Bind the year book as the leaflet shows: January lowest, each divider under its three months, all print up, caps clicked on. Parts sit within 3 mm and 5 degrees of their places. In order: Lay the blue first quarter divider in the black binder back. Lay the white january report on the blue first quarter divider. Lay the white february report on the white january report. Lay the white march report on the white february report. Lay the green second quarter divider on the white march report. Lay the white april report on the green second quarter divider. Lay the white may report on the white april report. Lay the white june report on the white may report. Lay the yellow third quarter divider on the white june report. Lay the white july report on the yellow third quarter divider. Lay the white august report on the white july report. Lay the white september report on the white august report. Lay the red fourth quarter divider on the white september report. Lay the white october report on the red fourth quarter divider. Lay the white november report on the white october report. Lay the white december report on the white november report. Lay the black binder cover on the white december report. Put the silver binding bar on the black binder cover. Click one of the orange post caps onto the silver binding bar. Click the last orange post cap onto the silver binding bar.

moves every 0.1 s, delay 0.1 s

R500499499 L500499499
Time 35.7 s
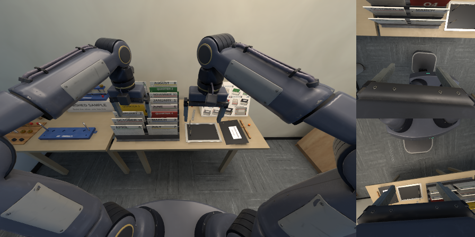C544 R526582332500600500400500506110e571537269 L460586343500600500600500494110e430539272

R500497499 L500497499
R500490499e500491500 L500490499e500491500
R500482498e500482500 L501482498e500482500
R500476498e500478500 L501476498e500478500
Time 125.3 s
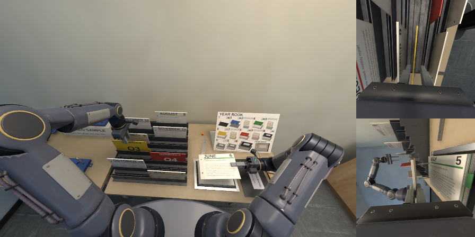C544 R579671328402517506517599499005e615589303 L430647356500600500493500400026e421547290

R500503500 L500507500
R500508500 L500514499
R500511499 L499518499
R500513499 L499518499
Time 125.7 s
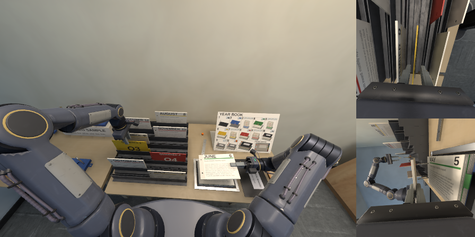C544 R579673328402517506517599499005e615591303 L430651356500600500493500400026e421548291

R500518499 L500517498
R499523499 L500516498500500500474
R499525499 L499509499
R499523499500500500535 L499502500
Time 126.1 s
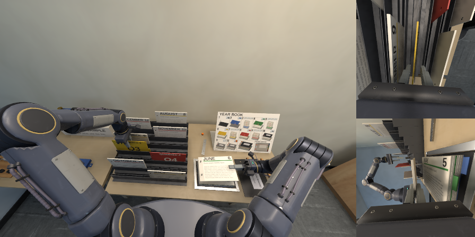C544 R579681328402517506517599499005e616598305 L430659356500600500493500400026e420550296

R499514499
R499504499
hold
hold
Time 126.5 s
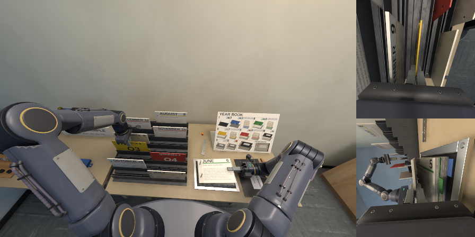C544 R579687328402517506517599499011e617604306 L430659356500600500493500400003e420551296

R500499499
hold
hold
R502499499 L500497499
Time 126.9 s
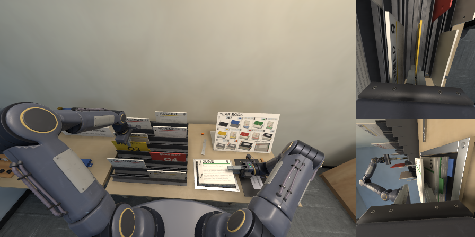C544 R579687328402517506516599499040e617604306 L430659356500600500493500400003e420551296

R516499498 L500482499
R529498497501500500488 L500466499
R531493498505500500500 L500452498499500500500
R524487499509499501500 L499447497498500500500
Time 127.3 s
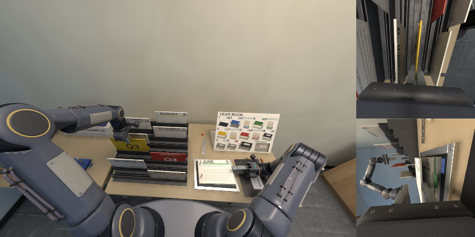C544 R587687327402516506517599500040e619606304 L430649356500600500493500400003e421548292

R506480501514499501500 L499446497497500500500
R489476502517499501500 L501446496497500500500
R481473503518498501500 L505447495496500500500
R481473503519498501500 L514452494496500500500
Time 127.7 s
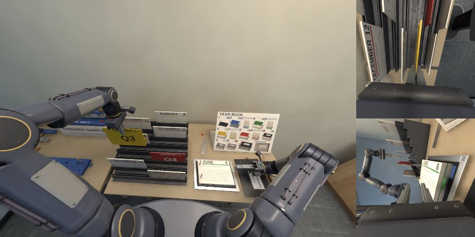C544 R589679328401514508515597518028e620601301 L430629355500600497493497400003e422544283

R482473503519499502500 L531470493495500500500
R482473503519499502500 L546489491495500501500
R482473503519498501500 L553501491495500501500
R482473502519498501500 L554504491495500500500
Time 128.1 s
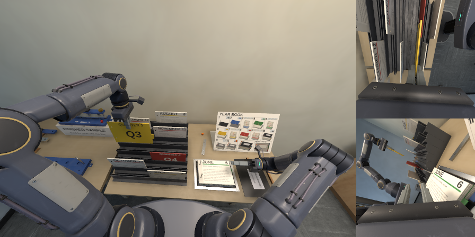C544 R580666330401510509513586549028e619591298 L446615352499599489493489401003e425543283

R482474502518499502500 L552505491495500499500
R482473502518499502500 L553506491495500499500
R482473502518499501500 L552505491496500500500
R482473502519498501500 L552505491496500500500
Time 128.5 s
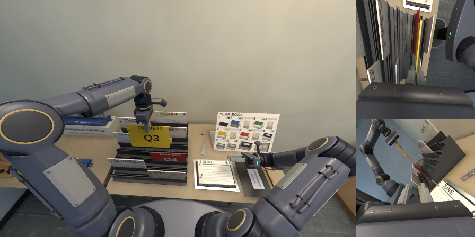C544 R574657331401506509511572568028e617583295 L466618348499598482493482402003e431544291

R482473502519498501500 L553505491495500500500
R481473502518499501500 L553505491495500500500
R480472502518499502500 L553505491496500499500
R478471502517499502500 L553506490496500499500
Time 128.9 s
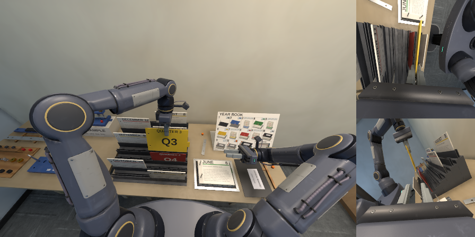C544 R564643333400502508508547588028e614575291 L493620344498597474494474404003e441547301

R477474501511499501500 L551506490495500500500
R478478501505499500500 L551506491495500500500
R486486500 L545505492496500500500
R495495499 L533503493
